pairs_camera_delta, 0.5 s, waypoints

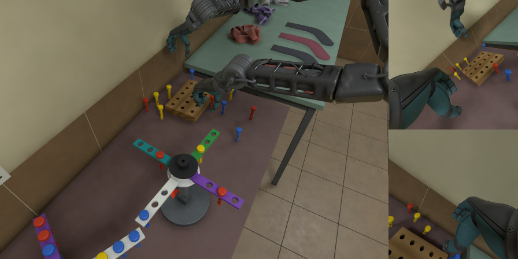R -66 -336 1050, -1 68 74, -88 -35 31, 60, tips 15 9 124, 21 84 125, 4 84 125, -12 85 122. L 44 -83 842, -3 68 74, 75 50 -43, 36, tips 15 -21 124, 24 -72 125, 7 -72 125, -10 -40 66. Base. Camera 797, 2 -67 -74

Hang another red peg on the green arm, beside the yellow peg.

R: position x=+0 y=+0 z=+0 thumb thumb_x=+1 thumb_y=+0 thumb_z=+0 index index_x=+0 index_y=+0 index_z=+0 middle middle_x=+0 middle_y=+0 middle_z=+0 ring ring_x=+0 ring_y=+0 ring_z=+0 | L: position x=+32 y=-79 z=+166 rotation rx=-0.7 ry=+23.0 rz=+24.4 grip=+1 thumb thumb_x=+0 thumb_y=+0 thumb_z=+0 index index_x=+0 index_y=+0 index_z=+0 middle middle_x=+0 middle_y=+0 middle_z=+0 ring ring_x=+0 ring_y=+0 ring_z=+0 | base forward=+0 left=+0 turn_left=+0.0
